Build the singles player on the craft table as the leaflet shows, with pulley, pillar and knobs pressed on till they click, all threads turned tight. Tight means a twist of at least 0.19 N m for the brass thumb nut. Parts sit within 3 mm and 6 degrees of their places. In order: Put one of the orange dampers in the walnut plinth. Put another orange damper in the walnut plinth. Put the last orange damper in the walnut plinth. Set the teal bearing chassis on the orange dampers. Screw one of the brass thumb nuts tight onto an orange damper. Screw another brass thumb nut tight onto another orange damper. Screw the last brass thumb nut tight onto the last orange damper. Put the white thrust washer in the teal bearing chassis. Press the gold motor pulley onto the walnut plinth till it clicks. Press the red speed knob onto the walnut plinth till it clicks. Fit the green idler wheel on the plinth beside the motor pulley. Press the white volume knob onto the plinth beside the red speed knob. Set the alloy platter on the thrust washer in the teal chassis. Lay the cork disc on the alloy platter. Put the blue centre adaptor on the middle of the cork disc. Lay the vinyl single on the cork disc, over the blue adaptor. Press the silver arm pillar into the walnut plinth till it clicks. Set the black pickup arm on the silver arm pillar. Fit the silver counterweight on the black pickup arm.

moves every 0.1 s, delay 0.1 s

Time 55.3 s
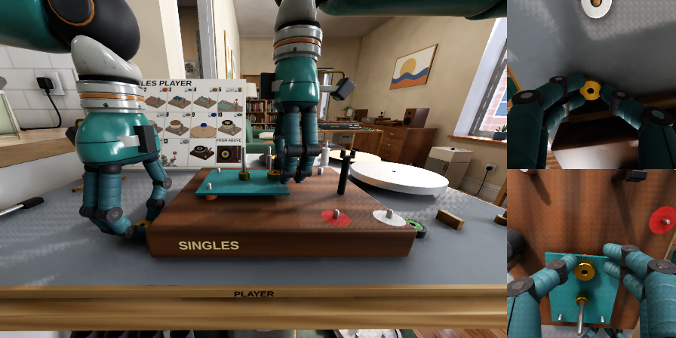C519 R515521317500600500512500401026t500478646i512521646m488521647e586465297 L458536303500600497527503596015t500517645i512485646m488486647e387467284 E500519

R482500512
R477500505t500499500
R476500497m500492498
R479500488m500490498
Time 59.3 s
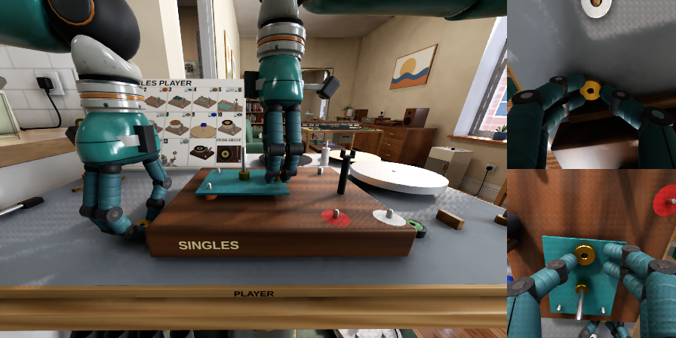C519 R508520315500600501512501401029t500474646i512521646m488521647e581465299 L458536303500600497527503596015t500517645i512485646m488486647e387467284 E500519

R521502509t500506499
R510501515t500506499
R493500516t500501500
R481500511
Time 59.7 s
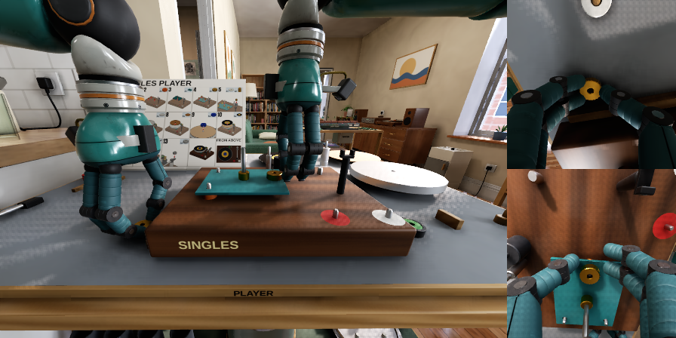C519 R515521318500600500512500401025t500479646i512521646m488521647e586465297 L458536303499600497527503596015t500517645i512485646m488486647e387467284 E500519

R477500504
R477501497
R480501489m500491498
R489501485i500495500m500496499
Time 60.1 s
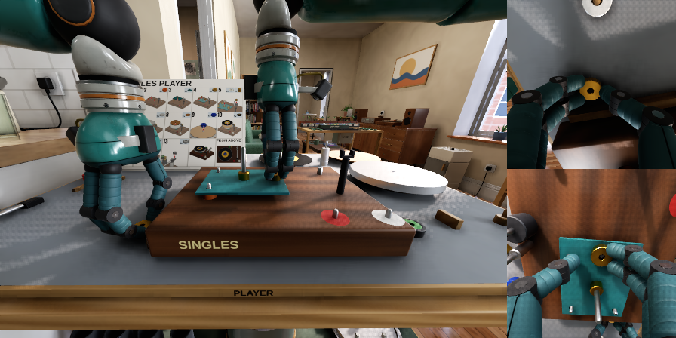C519 R507521320500600500512500401029t500478646i512525647m488524647e578466300 L458536303500600497527503596015t500517645i512485646m488486647e387467284 E500519

R505501486m500499500 Li500507497m500505498
R518500490m500501500
R523500496
R524501503i500501500
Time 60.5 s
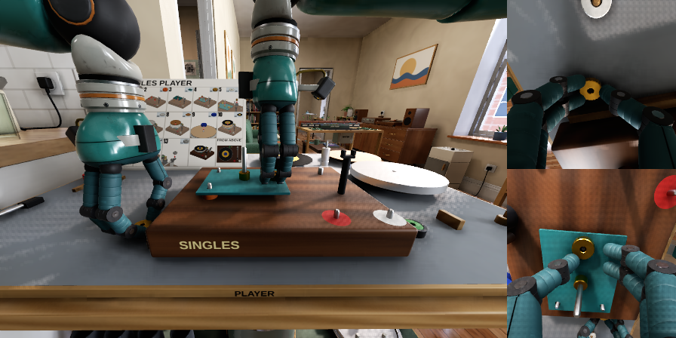C519 R507521315499600501512501401027t500476646i512521647m488520647e580466299 L458536303500600497527503596015t500517645i512486646m488486647e387467284 E500519

R521503510t500504499i500501500
R510502515t500504499
R493500517t500501500
R481499512
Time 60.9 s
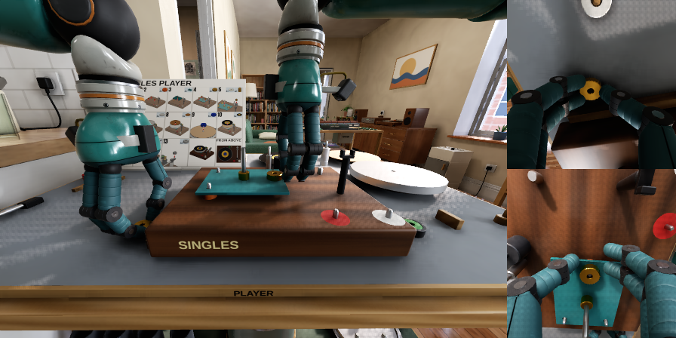C519 R515521318500600500512500401026t500478646i512521647m488521646e586466297 L458536303499600497527503596015t500517645i512486646m488486646e387467284 E500519

R477500504
R477501496m500493499
R480502488i500499500m500492499
R489502484m500497500e495497501
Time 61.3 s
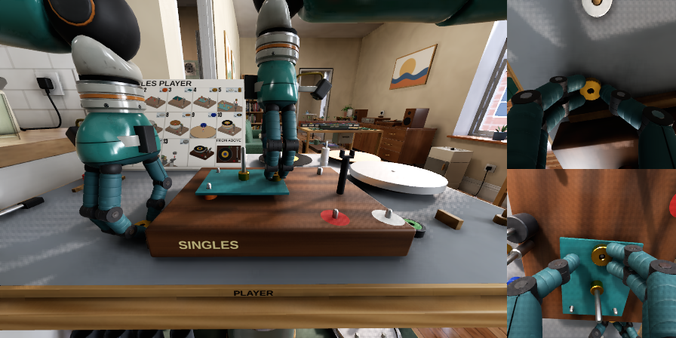C519 R507520320500600500512500401028t500478646i512525647m488523647e578466300 L458536303499600497527503596015t500517646i512486646m488486646e387467284 E500519

R506502485i500496500
R518500491i500499500m500501500
R523500497
R524501503t500502499
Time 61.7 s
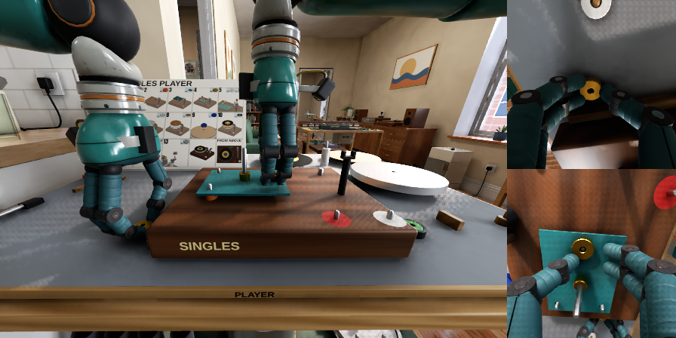C519 R508521315499600501512501401029t500475646i512521647m488521647e582465299 L458536303500600497527503596015t500517646i512486646m488486646e387467284 E500519

R521502510t500504499
R509501515t500503499
R493500516t500501500
R482500511
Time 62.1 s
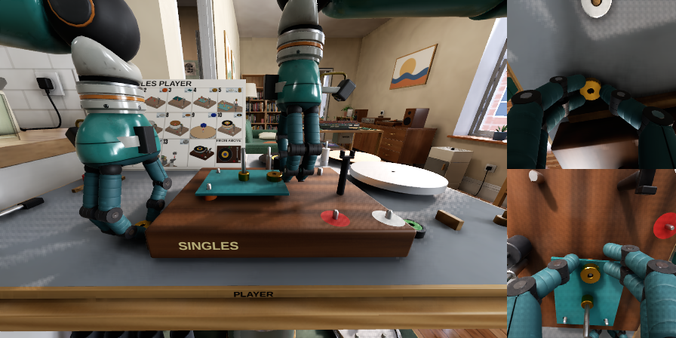C519 R514521319500600500512500401025t500478645i512521647m488521647e584465298 L458536303499600497527503596015t500517646i512486646m488486646e387467284 E500519

R477500504
R477501496m500494499
R480502488m500493499
R489502484m500497500
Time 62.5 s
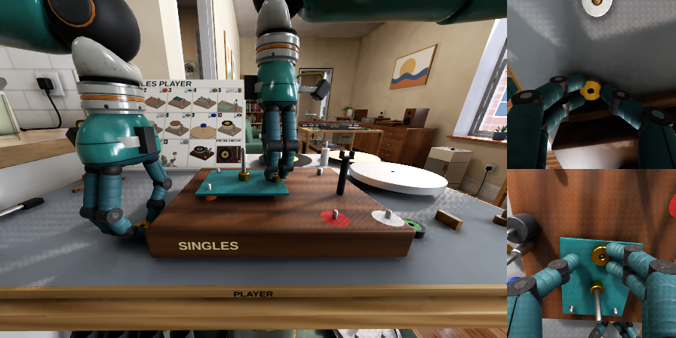C519 R507521320500600500512499401028t500478646i512524647m488523647e578465300 L458536303499600497527503596015t500517646i512486646m488486646e387467284 E500519

R505502486i500497499m500499500
R518500491i500499500m500501500
R522500497
R523501503
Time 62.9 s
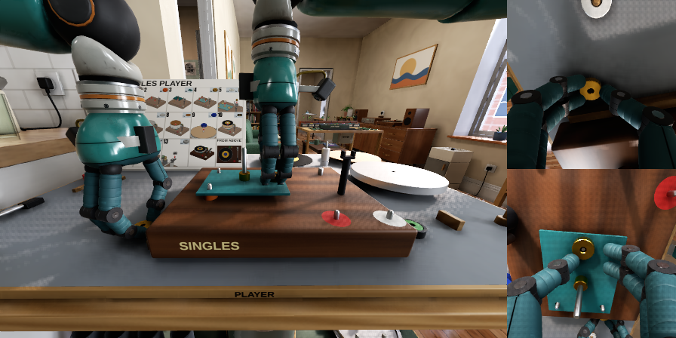C519 R507521315499600501512501401027t500477646i512521646m488520647e580466299 L458536303500600497527503596015t500517646i512486646m488486646e387467284 E500519

R521503510
R510502515
R493500516
R481499512
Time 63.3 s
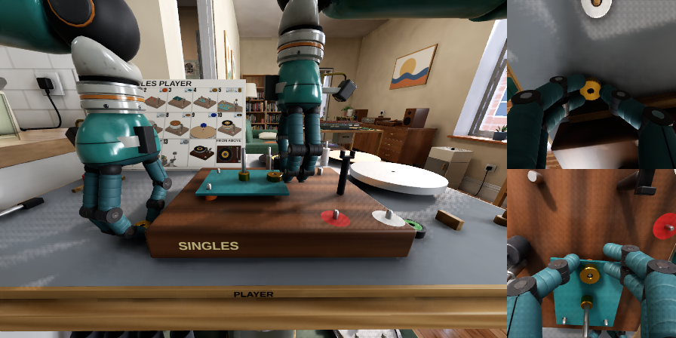C519 R515521319500600500512500401025t500478646i512521647m488521646e584466298 L458536303499600497527503596015t500517646i512486646m488486646e387467284 E500519

R477500504
R477502496m500495500
R480503488m500494500
R490502488m500497500
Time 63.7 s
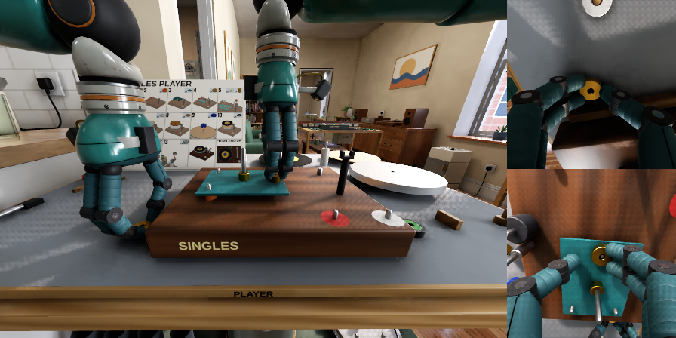C519 R507521320501600500512499401028t500478646i512524647m488523647e578466300 L458536303499600497527503596015t500517646i512486646m488486646e387467284 E500519

R511503496i500498500m500499500
R519500502500488500500
R511500502500466500500m500501500
R502500500500450500500
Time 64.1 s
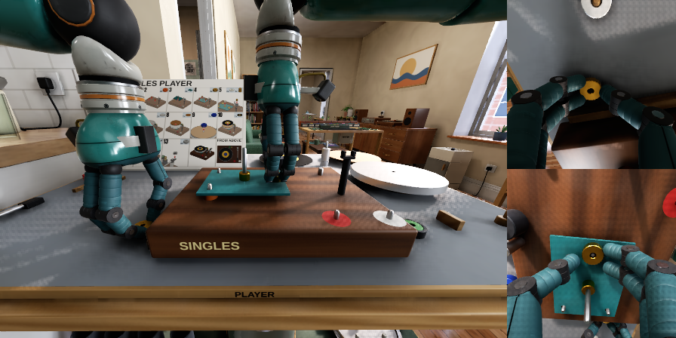C519 R509521318500600500519500402025t500478646i512521647m488520647e580466299 L458536303500600497527503596015t500517646i512486646m488486646e387467284 E500519

R499500499500444500500e500497500
R499500499500456500500
R499500500501479501500
hold
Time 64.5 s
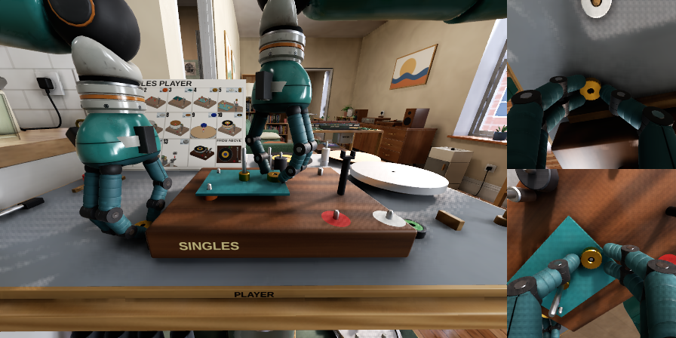C519 R509521318501600500578499438025t500478646i512521647m488521647e580465299 L458536303500600497527503596015t500517646i512486646m488486646e387467284 E500519

R500500500500499500500
hold
hold
R500501501500502500500t500505500i500495500m500494500
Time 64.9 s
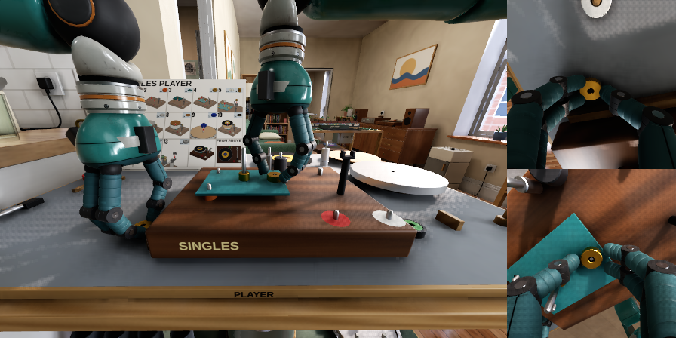C519 R509521318500600500582500442025t500478646i512521647m488521647e581466299 L458536303500600497527503596015t500517646i512486646m488486646e387467284 E500519

R499501501 Lt500492497i500506498m500505499
R499501501500502500500t500505500i500495500m500494500
R500501500500503500500t500501500i500495500m500494500
R500501500i500495500m500499499
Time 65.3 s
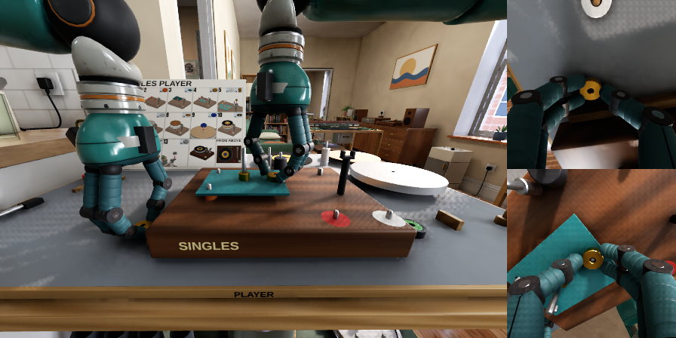C519 R509522318500600500580500441017t500482646i512516647m488517647e580466299 L458536303500600497527503596015t500517645i512486646m488486647e387467284 E500519

R500501500500506500500t500501500i500499500m500497499
R500501501500524500500t500519492i500488495m500485494
R500501501500544500500t500534481i500476488m500472487
R500501501499553500500t500542470i500468481m500463479
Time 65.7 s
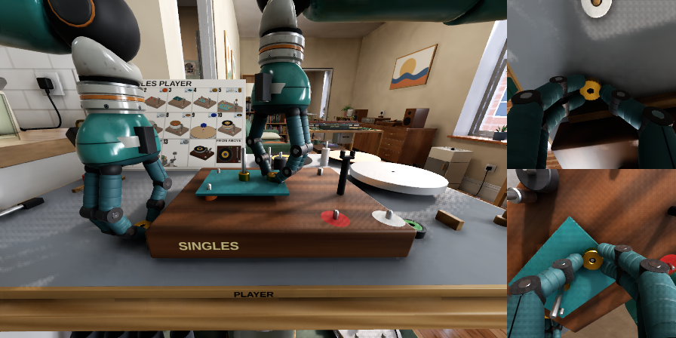C519 R509522318500600500562500422012t500485645i512512646m488516647e580466299 L458536303500600497527503596015t500517645i512485646m488486647e387467284 E500519

R500502501499551500500t500532476m500467481
R500503501500533500500t500532476m500466481
Rt500533475m500466480
hold
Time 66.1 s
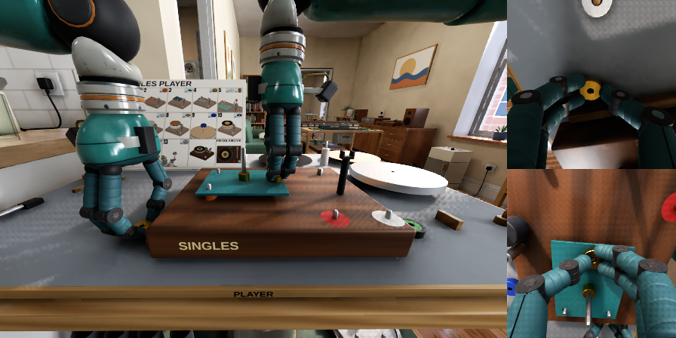C519 R509521318500600500510500400004t500491642i512511646m488515646e581466299 L458536303500600497527503596015t500517645i512485646m488486647e387467284 E500519

R499502501
hold
R499502501500504500500
R500502501500523500500
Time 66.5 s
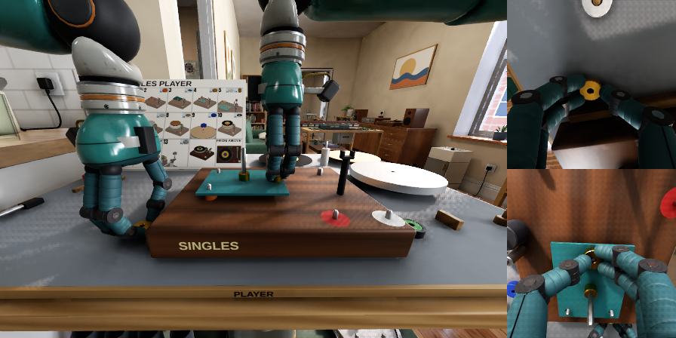C519 R509521318500600500508500400004t500491642i512511646m488515646e581466299 L458536303500600497527503596015t500517645i512485646m488485647e387467284 E500519

R500502501500539500500
R500502501500530500500
R499502501500512500500
hold
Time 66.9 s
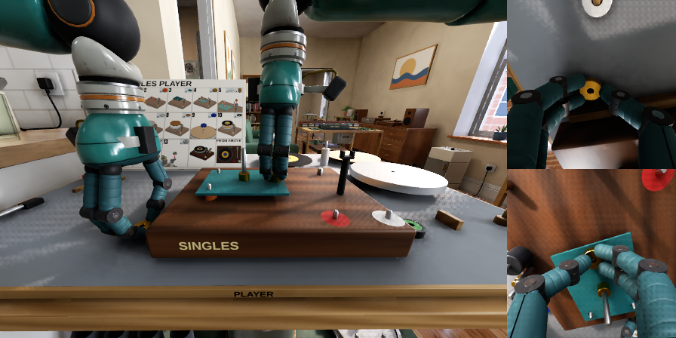C519 R509521318500600500471500404004t500491642i512511646m488515646e581466299 L458536303500600497527503596015t500517645i512485646m488485647e387467284 E500519

hold
hold
hold
Rt500528480i500474485m500470484
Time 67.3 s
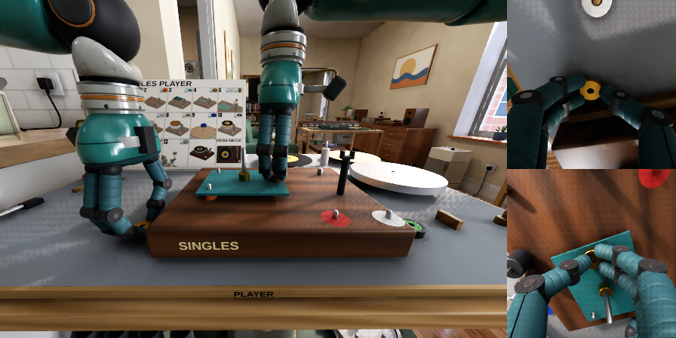C519 R509521318500600500469500405004t500491642i512511646m488514646e581466299 L458536303500600497527503596015t500517645i512485646m488485647e387467284 E500519

Rt500512493i500489494m500486493
R499501502t500491502i500506500m500503499
R499500502t500485503i500512501m500508500 L500498500
R500498502t500482504i500514501m500510501 L501488500
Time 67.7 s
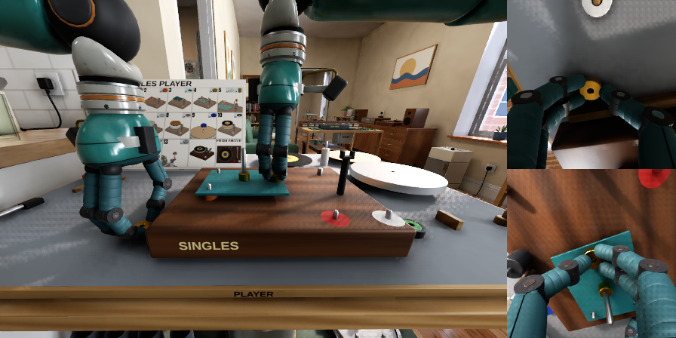C519 R509521318500600500469500405007t500490642i512513645m488516646e581466299 L458536303500600497527503596015t500517645i512485646m488485647e387467284 E500519

R500496501t500486503i500513501 L503476501500502500500
R501491504t500496501i500504501m500503501 L512469501501510500500
R503488510500503500500 L520467501501519500500
R505487518500514500500t500502500i500498500m500499500 L529471502501526500500
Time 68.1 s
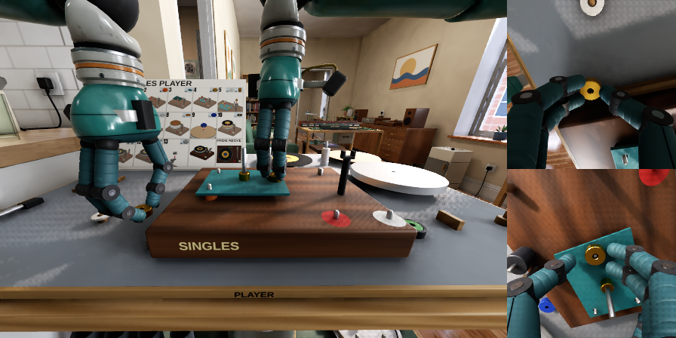C519 R509519319500600500468500405033t500474646i512525647m488524647e581465299 L460527303500600498533502594015t500517645i512485646m488485647e389463285 E500519

R505487523500526500500i500498500 L534477503501530500500
R505488526500531500500 L536483503500532500500
R505488527500532500500 L534485503500531499500
R506489526500532500500 L529488502501525499500
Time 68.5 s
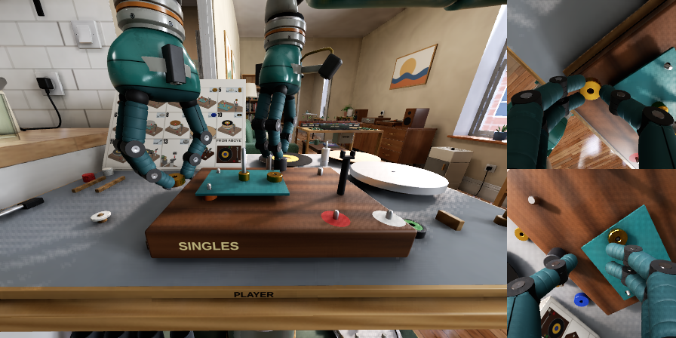C519 R512513329500600500435500424030t500476646i512523647m488523647e579461299 L476516304499600499574501568015t500517645i512485646m488485647e404459295 E500519

R505489526500532500500 L521491501501518499500
R505491527500531500500 L511495501500509499500
R506494528500531500500 L503498500500503499500
R506501528500531500500 L500500500
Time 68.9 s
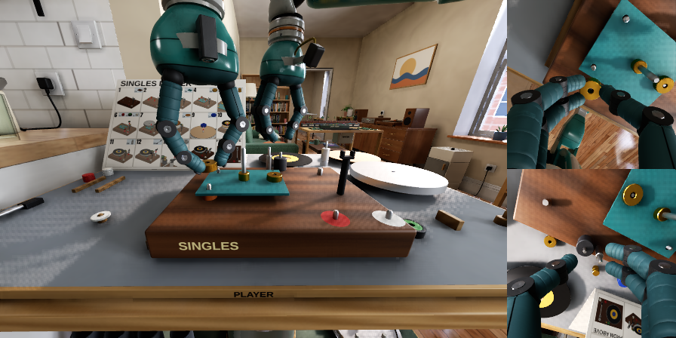C519 R515509341500600500407500462030t500476646i512523647m488523647e575459300 L484513304500600500587500550015t500517645i512485646m488485647e409459297 E500519

R505507526500532500500
R504516521500532500500
R503523515500530500500
R502530508500522500500
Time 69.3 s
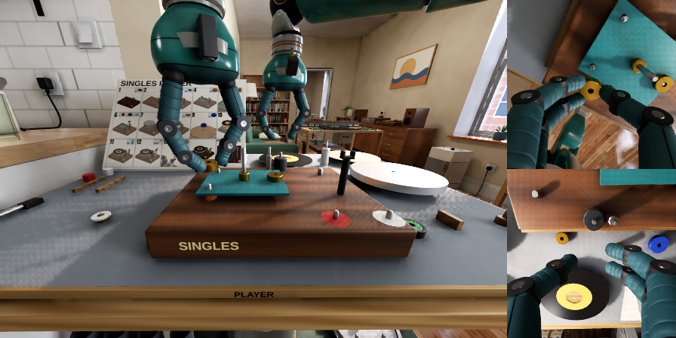C519 R517512350500600499400500504030t500476646i512523647m488523647e572461301 L484513304500600500587500549015t500517645i512485646m488485647e409459297 E500519

R501532504501513500500
R500529502501506500500
R500523500
R500513500
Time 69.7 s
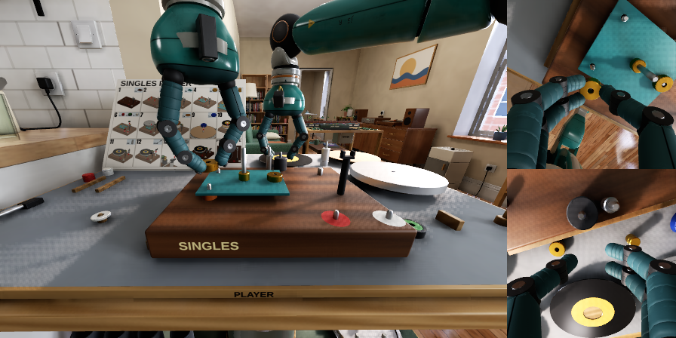C519 R518525352500600500404500526030t500476646i512523647m488523647e571467301 L484513304500600500587500550015t500517645i512485646m488485647e409459297 E500519

hold
hold
hold
R503506497 L498507506499500502500
R506512495 L496514511498500503500
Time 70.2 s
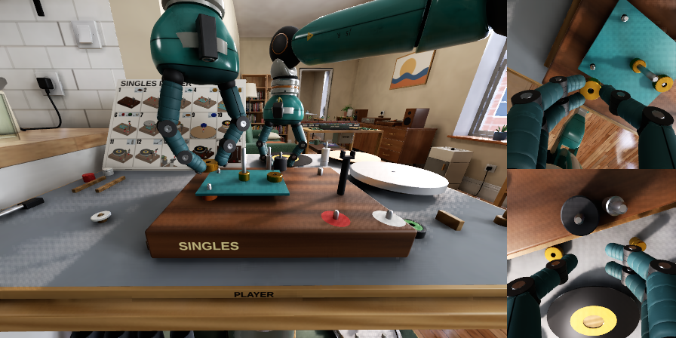C519 R518528352500600500404500526030t500476646i512523647m488523647e572469301 L484513304500600500587500550015t500517645i512485646m488485647e409459297 E500519

R506514497 L497516509498500503500
R503512499 L499513504e502503501
R500510499 L500510501i500505499m500506498
R499508500 L500507501500500500500
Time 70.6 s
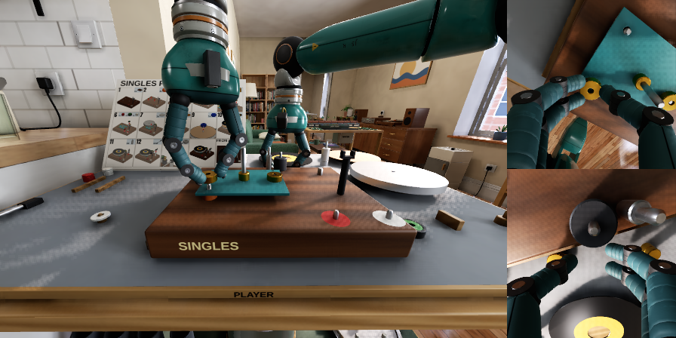C519 R520533351500600500404500526030t500476646i512523647m488523647e574471301 L482519307497600498587504549015t500517645i512485646m488485647e410461298 E500519

R500505500 L500505500
hold
hold
hold
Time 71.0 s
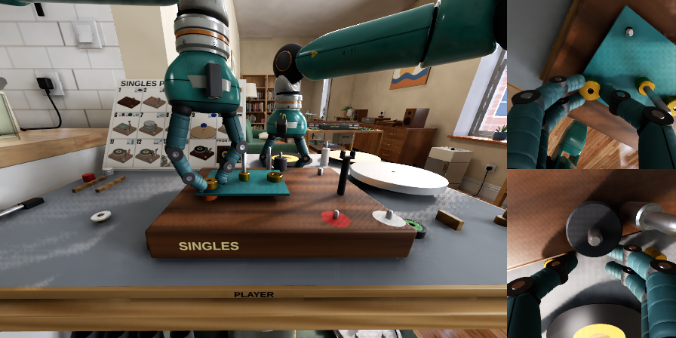C519 R520536351500600500403500526030t500476646i512523647m488523647e574473301 L482521308497600498587504549015t500517645i512485647m488485647e411462298 E500519

L500501500501503498500
L500500500503508496500
L500500500502524497500
L500501500501540499500
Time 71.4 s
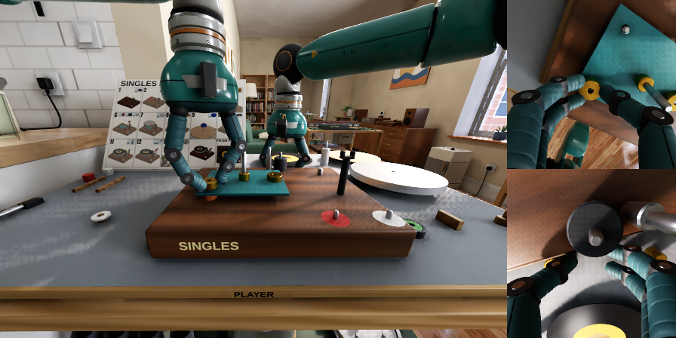C519 R520536351500600500403500526030t500476646i512523647m488523647e574473301 L482521308500600500591500541015t500517645i512485647m488486647e409462297 E500519

L500501500500548500500
L500501499500546500500
L500501500500530499500
hold
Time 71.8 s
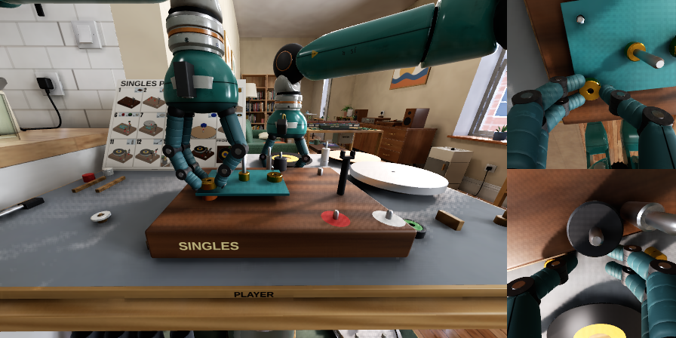C519 R520536351500600500403500526030t500476646i512523647m488523647e574473301 L482521307500600500597500475015t500517645i512485647m488486647e408464297 E500519

hold
hold
R503500501 Lt500496499i500503499m500503499
R507500502 Lt500501500i500501500m500501500
R509500502 Lt500501500i500498500m500498500
